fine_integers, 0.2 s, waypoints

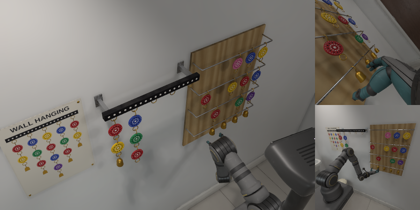R 526 -187 903, 100 1 0, 1 -100 4, 72, tips 13 -3 104, 18 82 105, 3 81 105. Base. Camera -203 653 2167, 60 -40 -69, -55 -84 1
52613,-18664,90280,22052,585,22048,7183,1257,-308,10432,1796,8155,10546,301,8116,10496,0,0,0

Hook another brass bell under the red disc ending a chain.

53251,-21087,89515,22298,40,22149,7314,1266,-322,10424,1794,8136,10549,305,8132,10481,8,-3,0
